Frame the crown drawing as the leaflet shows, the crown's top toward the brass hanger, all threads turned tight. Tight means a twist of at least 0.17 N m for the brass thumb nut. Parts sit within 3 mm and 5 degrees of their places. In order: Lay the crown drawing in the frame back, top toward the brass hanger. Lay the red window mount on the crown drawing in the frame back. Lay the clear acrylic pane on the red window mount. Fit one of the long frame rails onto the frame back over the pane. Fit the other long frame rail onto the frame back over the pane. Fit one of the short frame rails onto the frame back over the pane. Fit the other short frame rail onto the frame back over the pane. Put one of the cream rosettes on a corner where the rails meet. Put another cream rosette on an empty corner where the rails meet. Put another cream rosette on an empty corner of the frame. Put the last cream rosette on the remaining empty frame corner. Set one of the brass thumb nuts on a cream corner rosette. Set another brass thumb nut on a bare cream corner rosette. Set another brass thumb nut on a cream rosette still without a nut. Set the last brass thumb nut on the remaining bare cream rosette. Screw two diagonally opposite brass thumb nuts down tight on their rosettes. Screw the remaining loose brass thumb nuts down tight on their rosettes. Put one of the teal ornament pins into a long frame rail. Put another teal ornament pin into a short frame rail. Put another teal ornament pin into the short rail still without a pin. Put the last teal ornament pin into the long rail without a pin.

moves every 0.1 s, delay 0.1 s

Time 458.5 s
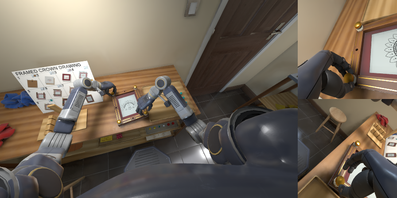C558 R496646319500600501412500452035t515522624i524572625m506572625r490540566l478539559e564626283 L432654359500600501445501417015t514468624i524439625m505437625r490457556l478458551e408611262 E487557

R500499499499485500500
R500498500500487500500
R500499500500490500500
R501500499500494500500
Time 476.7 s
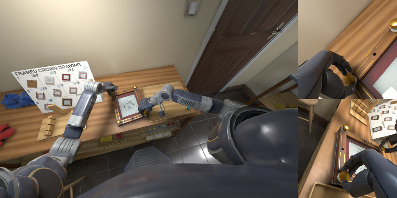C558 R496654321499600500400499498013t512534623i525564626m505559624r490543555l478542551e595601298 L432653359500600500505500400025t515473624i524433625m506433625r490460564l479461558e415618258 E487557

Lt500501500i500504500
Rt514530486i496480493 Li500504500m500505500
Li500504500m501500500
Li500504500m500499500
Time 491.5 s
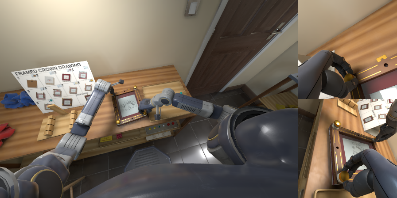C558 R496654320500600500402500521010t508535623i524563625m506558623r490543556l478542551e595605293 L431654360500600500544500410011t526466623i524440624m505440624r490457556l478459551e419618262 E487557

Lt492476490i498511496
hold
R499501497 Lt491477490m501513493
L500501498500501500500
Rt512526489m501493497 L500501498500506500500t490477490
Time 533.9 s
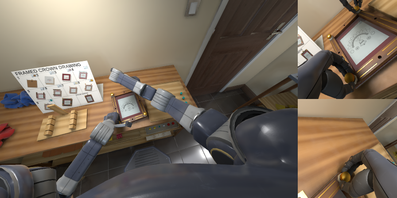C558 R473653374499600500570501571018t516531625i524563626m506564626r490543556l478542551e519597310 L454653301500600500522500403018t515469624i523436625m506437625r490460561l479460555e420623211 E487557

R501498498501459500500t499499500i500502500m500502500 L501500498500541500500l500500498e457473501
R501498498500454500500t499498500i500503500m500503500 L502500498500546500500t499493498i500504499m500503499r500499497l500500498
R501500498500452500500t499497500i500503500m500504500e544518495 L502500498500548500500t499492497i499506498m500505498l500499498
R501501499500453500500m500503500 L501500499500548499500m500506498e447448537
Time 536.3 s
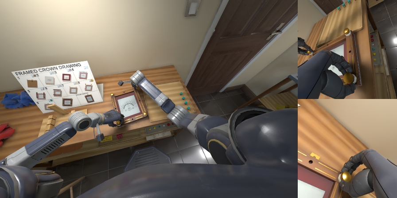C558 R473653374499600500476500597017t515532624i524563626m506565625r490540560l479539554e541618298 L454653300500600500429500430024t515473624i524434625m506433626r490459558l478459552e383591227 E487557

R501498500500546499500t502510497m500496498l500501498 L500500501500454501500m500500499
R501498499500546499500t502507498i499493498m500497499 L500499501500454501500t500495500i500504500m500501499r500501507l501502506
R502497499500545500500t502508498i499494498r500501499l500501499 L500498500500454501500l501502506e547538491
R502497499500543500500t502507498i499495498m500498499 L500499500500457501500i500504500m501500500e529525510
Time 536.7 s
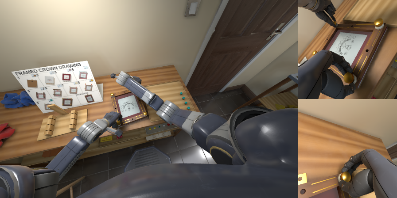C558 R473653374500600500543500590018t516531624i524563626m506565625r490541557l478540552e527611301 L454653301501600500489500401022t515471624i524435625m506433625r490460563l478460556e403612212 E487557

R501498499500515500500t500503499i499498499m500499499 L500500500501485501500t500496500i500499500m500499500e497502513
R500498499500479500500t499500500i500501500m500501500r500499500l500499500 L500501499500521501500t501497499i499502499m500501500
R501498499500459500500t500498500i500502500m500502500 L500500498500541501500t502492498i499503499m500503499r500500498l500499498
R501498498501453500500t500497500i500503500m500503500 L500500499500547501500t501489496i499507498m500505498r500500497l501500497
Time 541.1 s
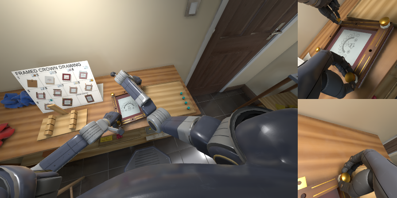C558 R474652374499600500542500591019t517530625i524562625m506565627r490543556l478542551e515612291 L454653301500600500488500401018t517469624i524436625m506437624r490460559l479460553e394605220 E487557

R501500499501463500500t499497500 L500499500501537500500
R501499500501477500500t499499500 L500499501501522499500
R501499499500485500500i500501500 L500499500500514499500t500491497r499499499l500499499
R501499498500487500500i500502501m500499500r500500503l500499504 L501499499500513500500
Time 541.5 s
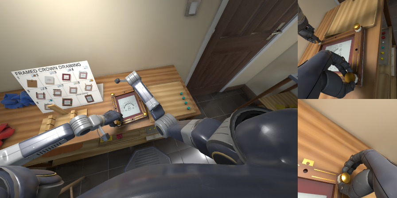C558 R474652374500600500488500599025t516526624i524564624m506569626r490543556l478542551e525619287 L453653301501600500438501422017t516468624i524435626m506436624r490459557l479459551e378580233 E487557

R501499499500488500500i500502501r500498506l500499503 L501500499500513500500
R501500500500488501500t499500500m500499499r500496505l501497504 L501500500500512500500i498508497r500498499e500463532
R501499500500488501500i500501500m500499499r500499504l501499504e510500505 L501500499500512500500
R502499499500488500500r499501503l500500503 L501500498500512500500
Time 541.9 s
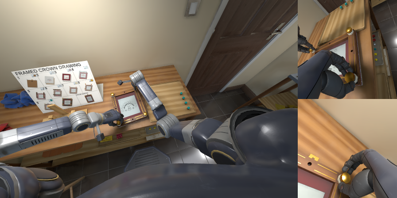C558 R474653374499600500470500595025t516527624i524566625m506568626r490541561l478539555e527620288 L454653301501600500424501435018t516468624i524435626m506436624r490458556l478458551e377566245 E487557

R501500499500488500500r500501503l500500503e511500507 L502499498500512500500e513461538
R501500499500487500500r500500502l500499502 L500500500500512502500
R501499499500486500500l501499502e503499504 L500500500500514501500e499508498
R500499499500485501500r500499501e505499505 L500499499500515500500
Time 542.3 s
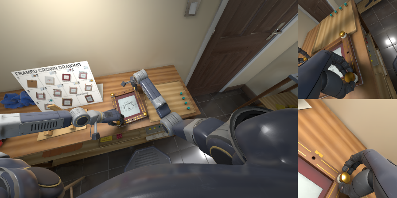C558 R474653374500600500452500588026t515527624i524567625m506568625r490541564l478539558e531621290 L453653301499600500413499450018t517468624i524435625m506436624r490457556l478458551e380551258 E487557

R500499499500484500500r500499501 L501499499500516499500
R501499499500484500500r500499501l500500501 L501499499500516500500t499491497
R501499499500484500500r500500501 L501499499500516500500
R502500500500485500500r500500501 L501499499500516500500
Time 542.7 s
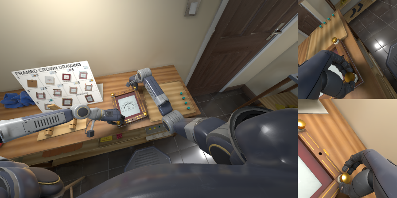C558 R474653374500600500433500574026t515527624i524567625m506568625r490540565l479539559e534620292 L453653301500600500404500472018t516468624i524435625m506435624r490457556l478458551e379561253 E487557

R501500499500476500500 L501499499500524500500e504514508
R501500499500461500500 L501499499500539501500
R501499500500453500500t500505500i500495500m500495500 L501499499500548501500t500495499i499506499m500501500e516512534
R502499500500453501500 L500499499500547500500e520506539
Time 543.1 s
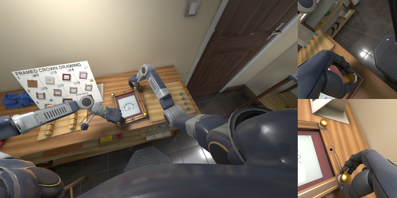C558 R474653374500600500407500537025t515527624i524567625m506567625r490540566l479539560e535616299 L453653302500600501401500517018t515468624i524435625m506435624r490457556l478458551e381568257 E487557

R501499499501458501500t500502500i500495500m500495500 L500499498500542500500t500496499i500505499
R501498499501487501500t499500500i500495500m500495500 L500499498500514500500t500498499i500502499
R500498498500521500500t499504499i499498500m500499500 L500500498500479500500t500500499i500499500m500500499e491497485
R500499497500541500500t500510498i499497499m500498499r500500498l500501498 L499499497500458501500t500501500i500498500m500498500
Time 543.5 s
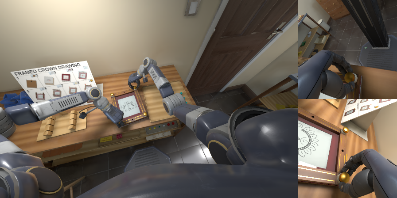C558 R474653373499600500400499502019t515528625i525562626m506562626r490540566l479539560e533606308 L453653301501600500414501551019t514469624i524435625m506435624r490457556l478458551e386570267 E487557

R500499498500549500500t502513497i499497498m500497498r500500497l501500497 L499499498500451501500
R500499499500548500500t504514496i499496498m500495497l501501497 L501500500500452500500e485489468
R500498499500538501500t504512497i499495498m500494497r500500497l501501497e490513476 L501499500501462499500
R499498499500528501500r500500497e484508481 L501499500501472499500
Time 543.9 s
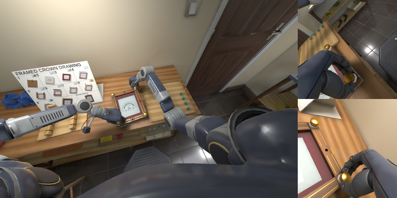C558 R474653374500600500423500564017t514531624i524563625m506564625r490540563l479539557e535618296 L453653301500600500401500485022t514470624i524433626m506432625r490457556l478458551e379566254 E487557

R499498499501523500500i499494498l500500498e483504485 L500500500500477500500i499500500
R499498499501522499500r500500497l500500498e483501488 L501500499500478500500m500502500e507464522
R500498499500521500500 L503499497500480500500e514456532
R500498499500516500500t503511497r500501497l500501498 L504499495499486499500e504489508
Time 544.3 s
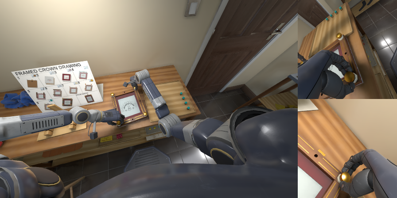C558 R474653374499600500450500587017t515530624i524562625m506563625r490540560l479540554e529621288 L453653301500600500412500452022t514470624i524432626m506433625r490457556l478458551e379555256 E487557

R500498499500511500500 L503499499500489499500e489525477
R499498499500509500500 L500499500501490500500e487537466
R499498499500508500500r499501498l500501498 L499499500501490500500m500501499
R500498499500508500500 L500500501500491500500
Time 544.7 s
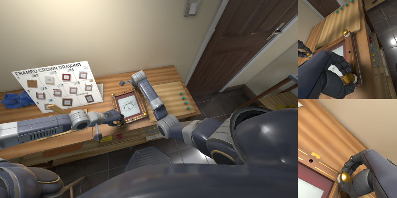C558 R474653374499600500465500594017t515530624i524562625m506563625r490541558l479541553e527621287 L454653301501600500420501440022t514470624i523433626m506434625r490457556l478458551e378558251 E487557

R500498499501509500500 L500500501500491501500m500502499
R500498499501509500500 L501499499500491501500
R500498499500509500500 L501499499500491500500
R500498499500509500500 L501499499500491500500
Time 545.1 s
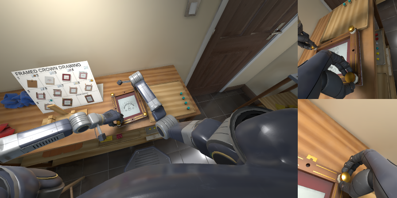C558 R474653374499600500479499598017t515530624i524562625m506563625r490542556l478542551e526620286 L453653301500600500431500428021t514470624i523433626m506435624r490457556l478458551e377571240 E487557

R500498499500508500500 L501499499500491500500m500500501
R500498499500508500500 L501500499500492500500
R500498499500509500500 L501500499500491500500
R500498499500520500500 L501500499500480501500t501499499m500500499
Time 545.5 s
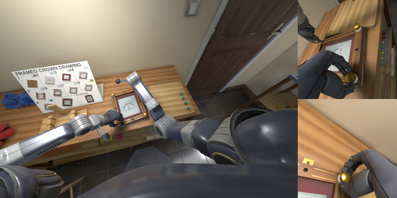C558 R474653374499600500492500600017t515530624i524562625m506563625r490542556l478542551e524620286 L453653301501600500441500419022t514470624i523433626m506435625r490457556l478458551e378580233 E487557

R500498499500535500500 L501500499500465501500m500500499
R500498499500544500500 L501499499500457500500t501499501i500501500m500504501r500503511l501503509
R500498499500546500500 L501498500501455500500t500503501m500503501
R500498500500543500500t503509497m500495498r500501500 L501499500501457500500m500503501r500502509
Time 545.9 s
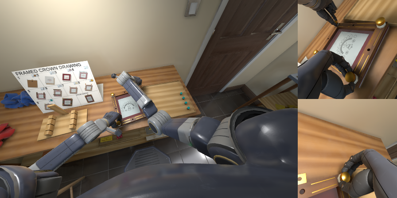C558 R474653374499600500543500590017t515531624i524563625m506563625r490542556l478542551e516614289 L453653301501600500489500401021t514471624i523433626m506436625r490459560l479461555e392603220 E487557

R501498499500514500500t501504499i499498499m500498499 L502499500500486501500m500505500
R501498499500478500500t500499500i500501500m500501500r500499500 L502500499499523501500m500505500
R501498499500458499500t499498500i500502500m500502500r500499500 L501501498500543501500t501496499i500502499m500501499
R501498498500454499500t499497500i500503500m500504500 L502501497500547500500t501492498i500504499m500501498r500500499l500499499
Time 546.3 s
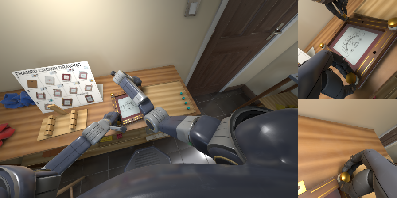C558 R474653374499600500545501589020t516529625i524564625m506564625r490542556l478542551e512610291 L453653301500600500492500400021t515473625i523434626m506441626r490460566l479461560e398610218 E487557

R502499499500456500500 L502500498500545500500t501488498i500506499m500503498r500500497l500500497
R502500499501466500500 L503499499500534499500t501489497m500504498l501500497
R502500499501478500500t500499500r500500501l500499501 L503498499500522499500t501492498i499507498r500500497l501500497
R501499499500484500500r500499502 L503499497500517500500r500500497l501499497
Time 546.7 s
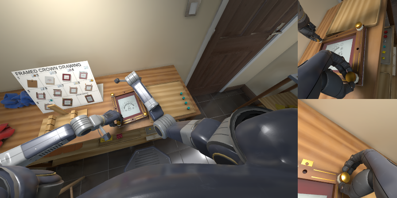C558 R474653374500600500489500599025t515527624i524566625m506567625r490541556l478542551e523619286 L453653301500600500439500420016t515468624i524435626m506440624r490460563l479461557e380583231 E487557

R501499499500485500500r500499506l501498505 L503499497500516500500
R502499499500485501500r500499504l501499504e512502506 L502499497500516499500r500500497l500500498
R502499499500485501500r500500503l501498504 L502499497500516499500r500500497l500500498
R502499499500485500500i500501500r500500502l500499504e513501508 L502499497500515500500e509456540
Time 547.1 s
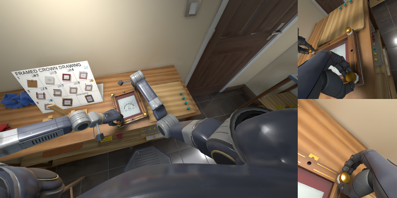C558 R474653374499600500467500594025t515526624i524566625m506567625r490540561l479540555e527620287 L453653301501600501422501437016t515468624i523434625m506440624r490460560l479461554e377566244 E487557

R501500498500484500500r500500502l500500504e514500510 L501499498500516501500e507477524
R502500498500483500500r500500502 L501499498500517501500r500499498l500499499
R501499498500482500500r500500502 L501499498500518500500
R500499499500482500500r500500502 L501499497500519500500e497531486
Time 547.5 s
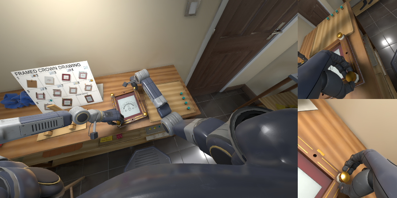C558 R474653374500600500445500583026t515526624i524567625m506567625r490540564l478539559e532621290 L453653301500600501410500457016t516468624i523434625m506440624r490460558l479460552e378557253 E487557

R501499499500482500500r500500502 L501499497500519500500r499499499l500499499
R501499499500482500500 L501499497499519500500
R501499499500473500500 L500499497499528500500e506514512
R501499499500459500500 L500499497500542501500r500498499
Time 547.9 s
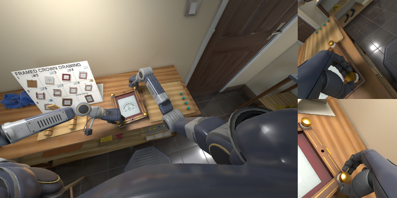C558 R474653374500600500423500564026t515526624i524567625m506567625r490540566l478539560e534619293 L453653302500600501401500485016t515468624i523434625m506440624r490459557l478459551e378567250 E487557

R502499500500452500500t500505500i500496500m500496500 L501499497500549500500e517510537
R502499500500454501500 L501499498499547500500
R501499499500460501500t500505500i500496500m500496500 L500499498499540501500t500494498i500506499m500503499e520500537
R501499498501490500500t500502500i499500500m500496500 L500499498500510501500t500498500i500502500m500501500
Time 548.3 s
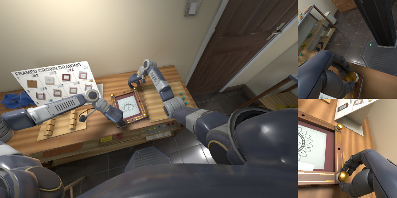C558 R474653373499600499400499502020t515530625i524566626m506564625r490540566l478539560e534609306 L454653301501600501414500551016t515468624i523434625m506440624r490457556l478459551e384572263 E487557

R501498498501524500500t499500500m500496501 L499498498500476500500t500501500i500499500m500499500r500501500e489498481
R501499497500542500500m500496501 L498499497500457500500t500502500i499498500m500498500
R500498498500549500500t501505499i500496499m500499499 L499499498500450500500t501502500i499497500m500498500e481494460
R500499499500547500500t502510497i500494498m500497497r500500498l501500498 L500499500500452500500i500498500
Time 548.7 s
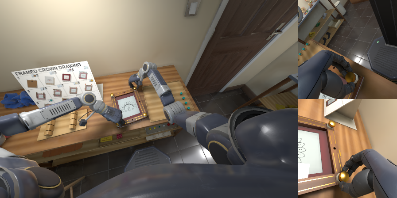C558 R474653374500600500407500537020t514529625i523566626m506562627r490540566l478539560e535613302 L453653301500600500402500519021t514470624i523432626m506437625r490458556l478459551e382571259 E487557

R500499500500535501500t503514496i500493498m500496496r500500497e493512479 L500499500500464500500i500501500m500500499e491486481
R500499500501524501500l501500497 L501500500500475500500
R499499500501520500500i499495499r500500497 L501500500500479500500
R499498500500519500500m499497499r500500497l500500498 L501499500501480500500e500476507
